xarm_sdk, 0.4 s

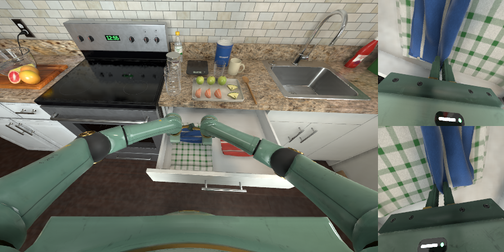R 510 -91 56, 28 -2 -96, 96 -2 28, 12. L 523 68 56, 27 -1 -96, -96 2 -27, 7. Base. Head 0 52. Camera 119 0 682, 62 0 -79, 0 -100 0
right.set_servo_cartesian([510.3, -91.1, 55.6, 164.0, 0.9, 88.8])
right.set_gripper_position(96)
left.set_servo_cartesian([522.9, 68.1, 55.6, -164.1, -0.3, -91.5])
left.set_gripper_position(55)
base.move(0.0, 0.0, 0.0)
head.move(0.1, 52.0)

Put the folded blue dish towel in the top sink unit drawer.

right.set_servo_cartesian([507.8, -91.1, 55.0, 164.4, 0.9, 88.9])
right.set_gripper_position(68)
left.set_servo_cartesian([521.4, 68.4, 54.4, -164.2, -0.2, -91.5])
left.set_gripper_position(58)
